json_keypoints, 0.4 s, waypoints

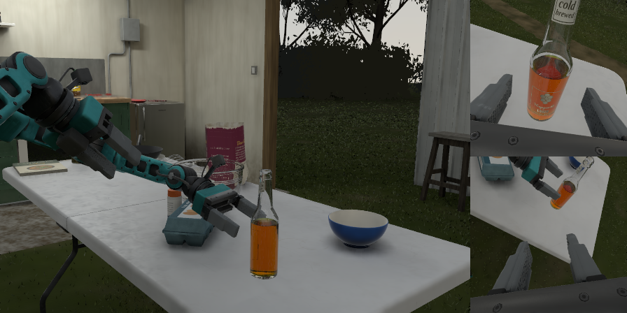R 429 39 280, 50 53 -68, 86 -21 47, 48. L 627 260 109, 81 -47 -34, -50 -86 0, 94. Camera 713 -702 434, -12 98 -18, 99 12 1
{"right": {"points": [368.6, -24.6, 362.0, 399.8, 46.4, 264.2, 458.5, 31.7, 296.2]}, "left": {"points": [529.6, 316.3, 149.7, 598.7, 210.7, 108.4, 655.8, 309.0, 108.9]}}

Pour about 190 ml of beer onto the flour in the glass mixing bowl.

{"right": {"points": [368.7, -24.6, 362.0, 399.7, 46.4, 264.3, 458.4, 31.8, 296.2]}, "left": {"points": [575.8, 290.7, 124.8, 644.9, 185.1, 83.5, 701.9, 283.4, 83.9]}}
